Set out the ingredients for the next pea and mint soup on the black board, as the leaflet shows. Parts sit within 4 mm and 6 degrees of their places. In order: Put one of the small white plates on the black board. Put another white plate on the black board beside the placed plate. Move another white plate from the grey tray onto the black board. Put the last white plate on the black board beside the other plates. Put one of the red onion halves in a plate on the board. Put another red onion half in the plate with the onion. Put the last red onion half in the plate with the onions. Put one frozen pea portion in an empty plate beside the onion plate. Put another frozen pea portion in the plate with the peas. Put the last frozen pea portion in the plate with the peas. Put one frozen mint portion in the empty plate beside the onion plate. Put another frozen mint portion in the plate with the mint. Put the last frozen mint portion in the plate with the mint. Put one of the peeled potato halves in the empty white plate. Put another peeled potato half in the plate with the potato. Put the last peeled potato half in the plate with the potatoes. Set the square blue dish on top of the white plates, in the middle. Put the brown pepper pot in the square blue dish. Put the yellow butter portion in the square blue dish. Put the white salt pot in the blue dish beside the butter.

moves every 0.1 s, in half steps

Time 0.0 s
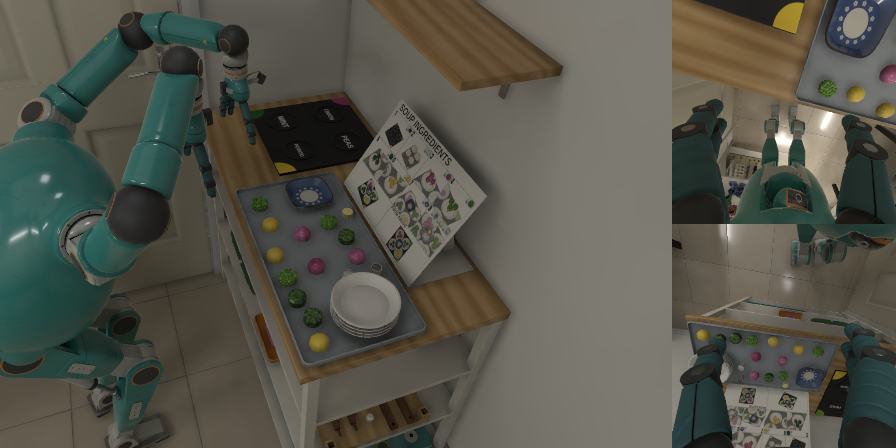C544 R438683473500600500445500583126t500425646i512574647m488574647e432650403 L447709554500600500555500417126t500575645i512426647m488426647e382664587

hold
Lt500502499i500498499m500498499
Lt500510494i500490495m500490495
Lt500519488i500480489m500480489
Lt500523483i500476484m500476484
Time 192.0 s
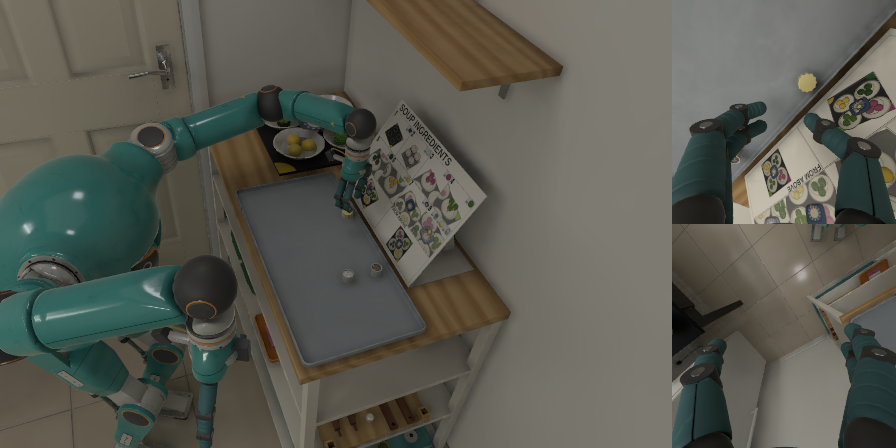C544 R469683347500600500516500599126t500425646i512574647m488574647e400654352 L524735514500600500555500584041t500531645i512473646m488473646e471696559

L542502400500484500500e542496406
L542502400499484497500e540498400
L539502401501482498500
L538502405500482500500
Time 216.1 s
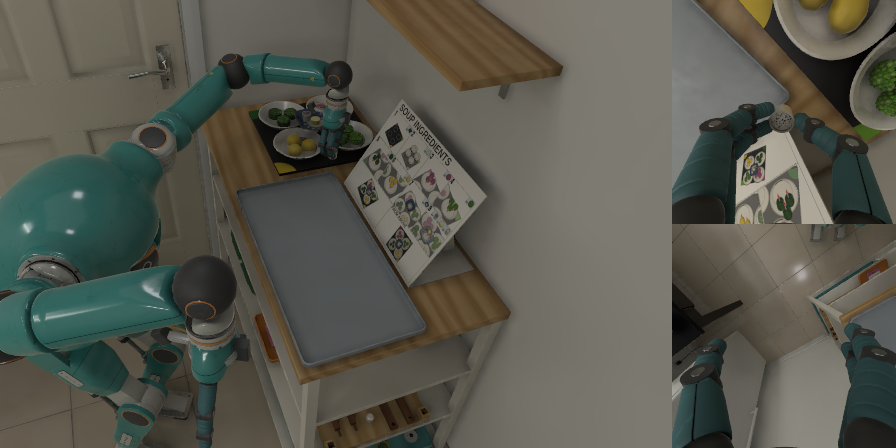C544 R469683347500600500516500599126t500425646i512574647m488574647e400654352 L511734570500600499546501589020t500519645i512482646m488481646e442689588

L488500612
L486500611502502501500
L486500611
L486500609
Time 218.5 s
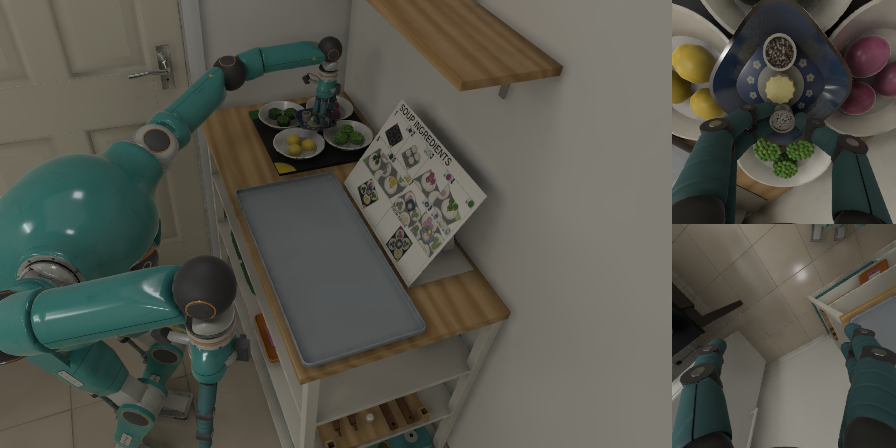C544 R469683347500600500516500599126t500425646i512574647m488574647e400654352 L507742619500600500548500588021t500520645i512482646m488481646e438692591

Lt500502500i500497500m500497500
Lt500503500i500496500m500497500
Li500497500
Lt500502500
Lm500499500
L500498500t500501500
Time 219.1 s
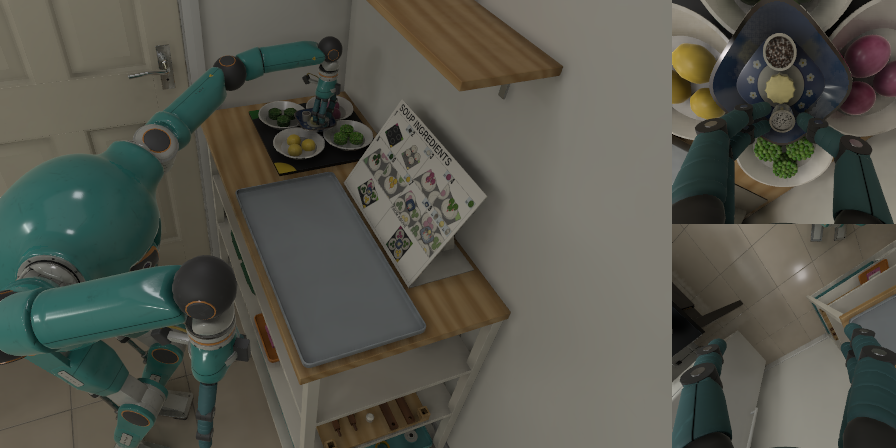C544 R469683347500600500516500599126t500425646i512574647m488574647e400654352 L507742619500600500548500588028t500523646i512478646m488478647e438692591

L500482500t500501500i500499500
L501464498498500499500
L501456498
L500460500
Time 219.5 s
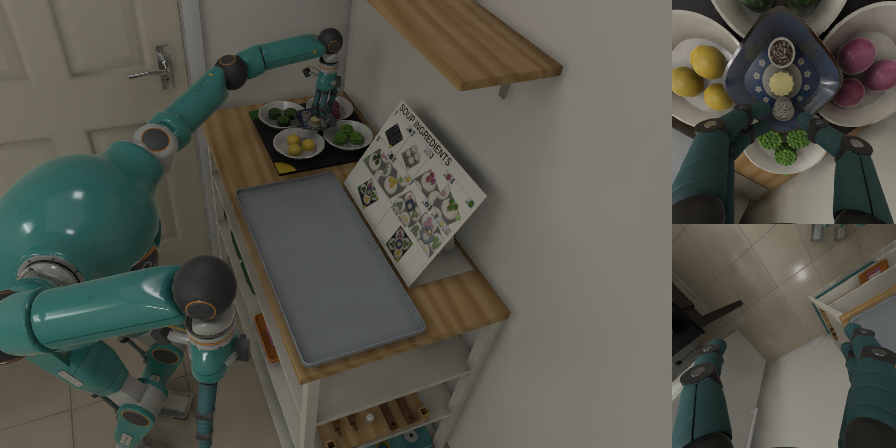C544 R469683347500600500516500599126t500425646i512574647m488574647e400654352 L507735619500600499548500588029t500524646i512477646m488477647e439691590

L499476502
L500492500
hold
hold
L491468497t500509500i500492500m500491500
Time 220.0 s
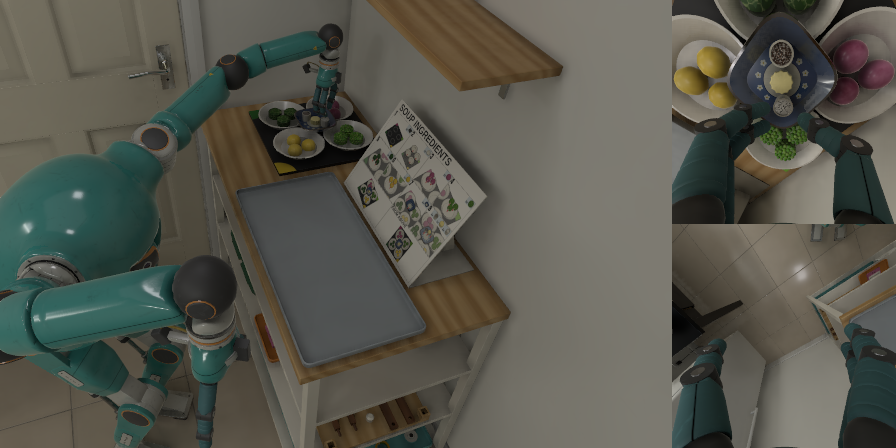C544 R469683347500600500516500599126t500425646i512574647m488574647e400654352 L507733619500600500548500588030t500524646i512477646m488477647e440691590

L478436490t500517500i500483500m500483500
L453424482t500524500i500476500m500476500
L433430473t500526500i500473500m500473500
L424440470t500520500i500479500m500479500
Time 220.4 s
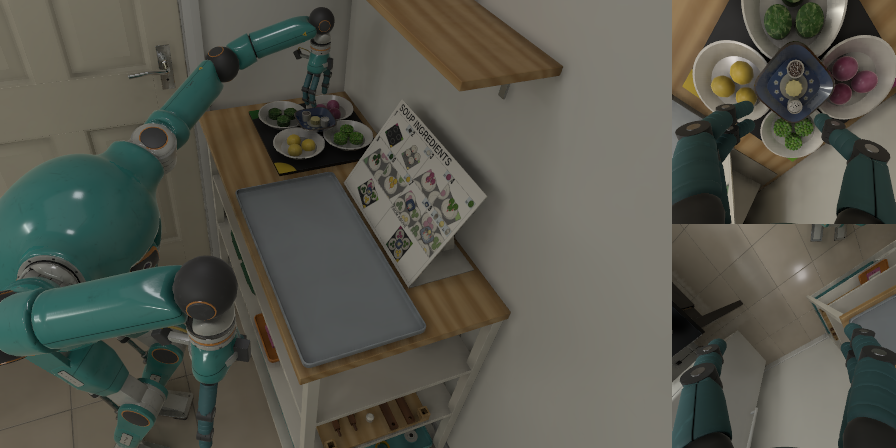C544 R469683347500600500516500599126t500425646i512574647m488574647e400654352 L497719616500600500548500588076t500547646i512455647m488454647e431686593

L428452469
L441462476
L455472483
L474484489e479500506
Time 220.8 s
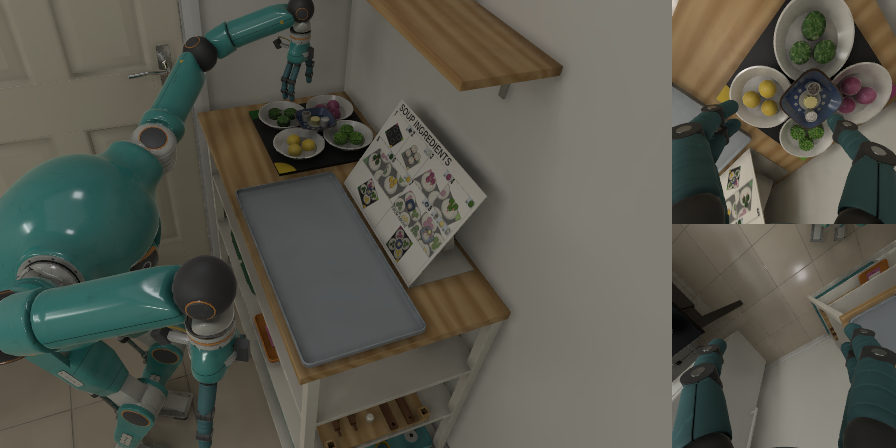C544 R469683347500600500516500599126t500425646i512574647m488574647e400654352 L485711611500600500548500588099t500558646i512443647m488442647e417681596

hold
hold
hold
hold
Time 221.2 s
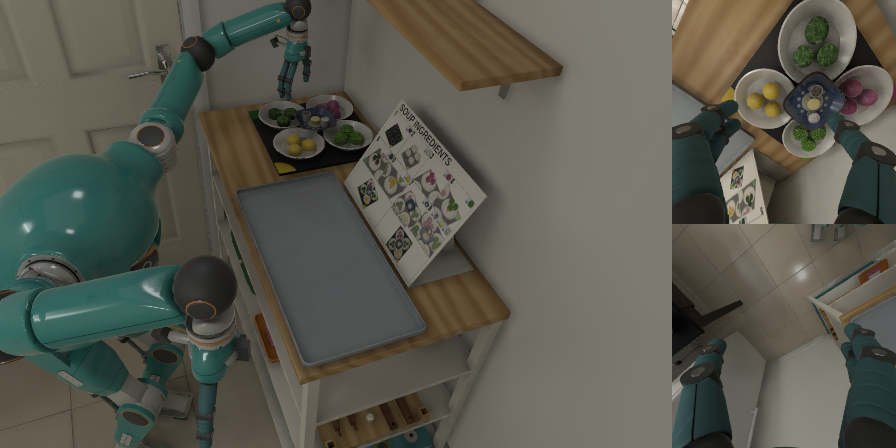C544 R469683347500600500516500599126t500425646i512574647m488574647e400654352 L483710610500600500548500588099t500559646i512442647m488442647e417682596

hold
hold
hold
hold
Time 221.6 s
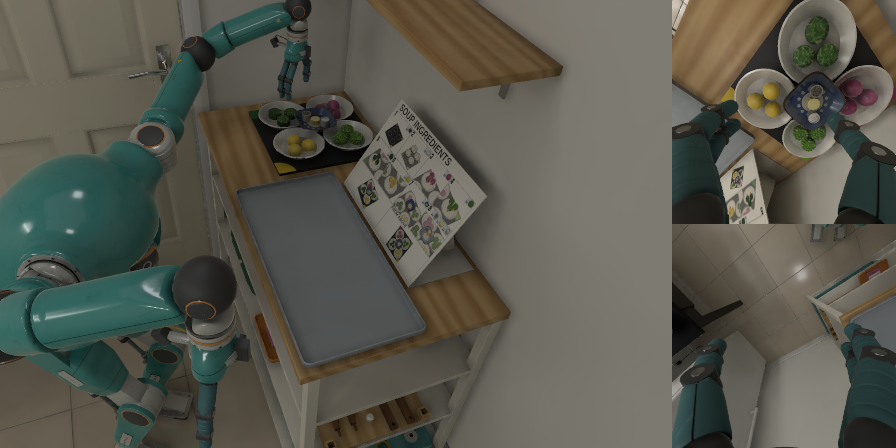C544 R469683347500600500516500599126t500425646i512574647m488574647e400654352 L483710610500600500548500588099t500559646i512442647m488442647e417682596

hold
hold
hold
hold
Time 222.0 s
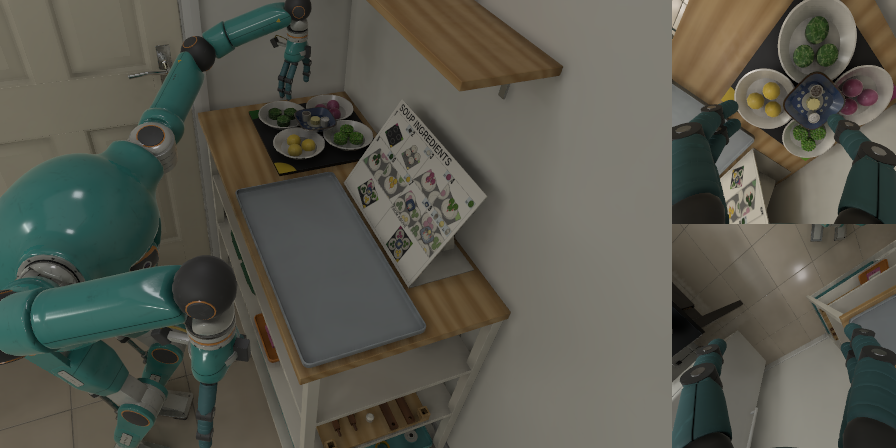C544 R469683347500600500516500599126t500425646i512574647m488574647e400654352 L483710610500600500548500588099t500559646i512442647m488442647e417682596

done
